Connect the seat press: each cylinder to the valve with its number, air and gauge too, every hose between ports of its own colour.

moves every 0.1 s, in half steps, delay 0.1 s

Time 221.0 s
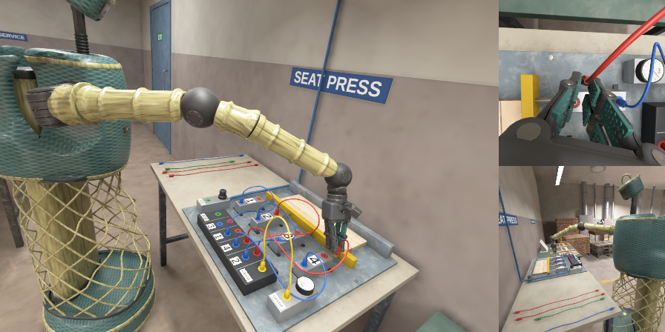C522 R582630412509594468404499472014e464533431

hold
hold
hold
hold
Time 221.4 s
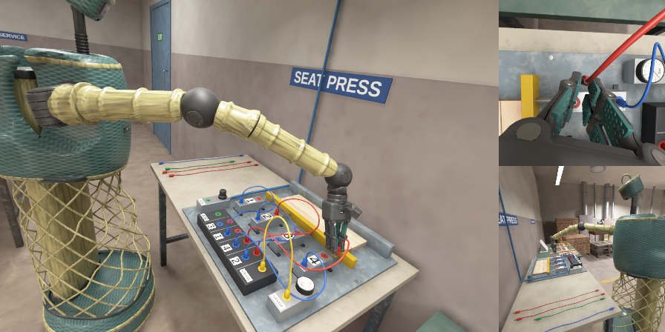C522 R582630412509594468404499472014e464533431

hold
R496506514
R492512525
R490516537
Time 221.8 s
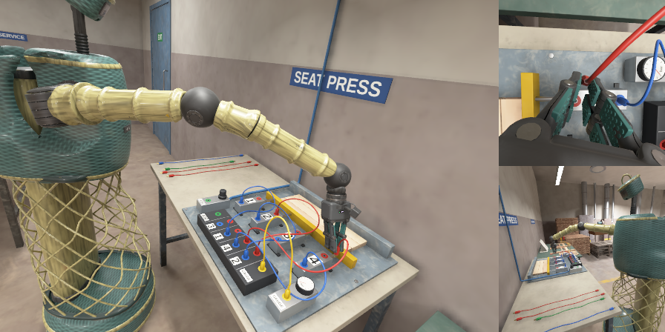C522 R582631414509594468404499472014e464533431

R488518543502500502500
R488522543
R491524533
R493524521
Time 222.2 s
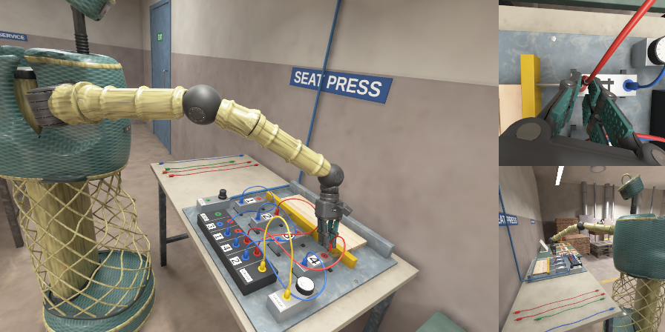C522 R579636423508595469404499472014e465532434

R497524510
R499520504
R500516502
R500510502
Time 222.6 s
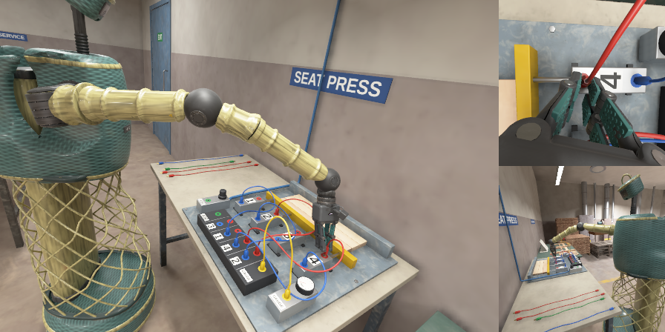C522 R579641425508595469404499472014e465534436

R498508502
R500508502
R500508500
hold
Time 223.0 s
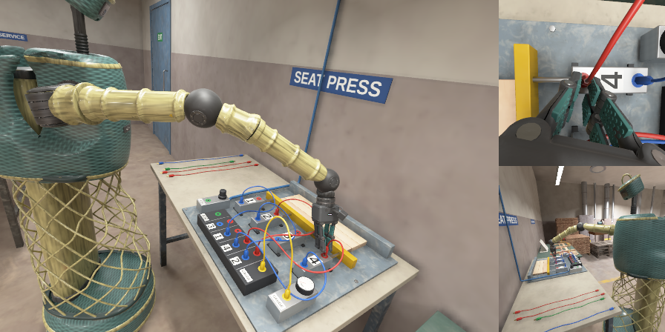C522 R579641425508595468404499472014e466535436

hold
hold
R500518500
R498528500
R498536500
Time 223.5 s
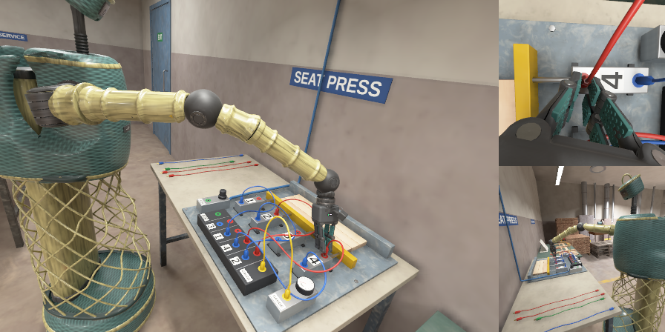C522 R579642425508594468404499472014e466535436

R498538500
R498548498
R496554497
R496554497506498503500
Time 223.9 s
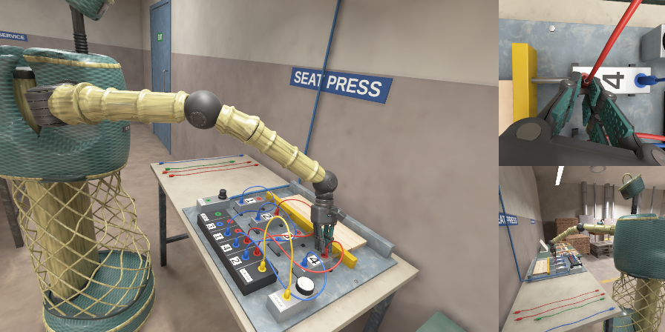C522 R579643425509594466404500472014e466537438

R498546498e500528484
R498528498
R498514498
R500500500
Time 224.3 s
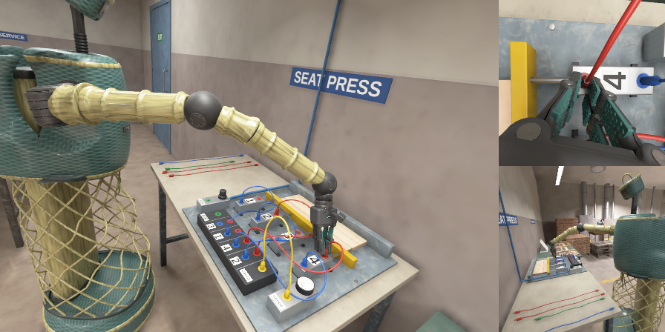C522 R578644425510594467404500472014e466537437

R500488500
R500486500
hold
hold
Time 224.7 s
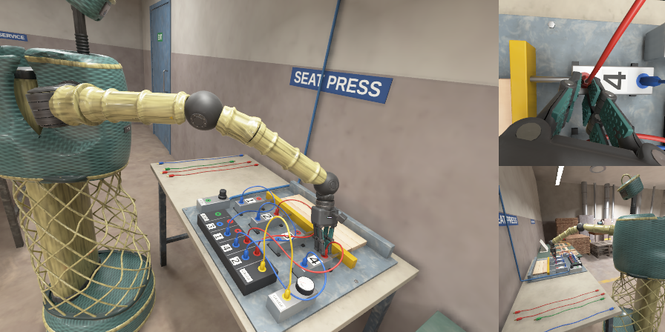C522 R579644425508595470404499471014e466536435

R498496502500500500500
hold
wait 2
R498498502500500500500
hold
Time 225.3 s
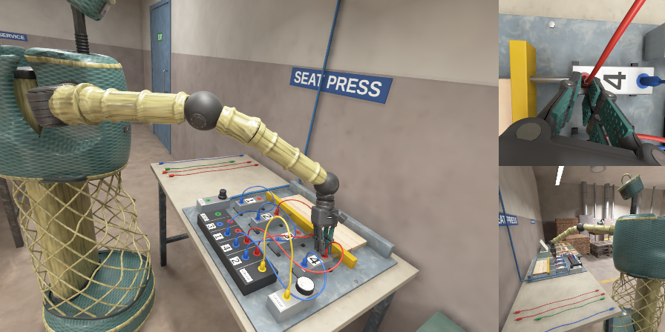C522 R579644425508595470404499471014e466536435

hold
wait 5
R500498502500500500510
hold
hold
